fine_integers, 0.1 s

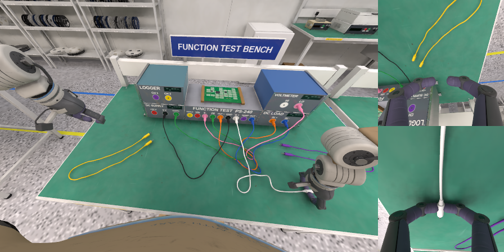R 262 -429 848, 3 -34 -94, 100 9 0, 6, tips 0 -12 128, 0 11 129. L 367 372 1043, 29 -3 -96, 10 99 0, 19, tips 0 18 130, 0 -17 130. Base. Camera 96 8 1382, 64 6 -77, 10 -99 0
26167,-42894,84799,19343,21130,-3410,596,0,-1169,12789,0,1087,12865,36741,37210,104268,1444,28424,-256,1867,0,1822,12990,0,-1705,13045,0,0,0

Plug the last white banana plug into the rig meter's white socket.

26172,-42885,84986,19348,21130,-3424,0,0,465,11684,0,-1488,11035,36745,37193,104272,1443,28425,-255,1854,0,1794,12972,0,-1729,13058,2,-1,-1
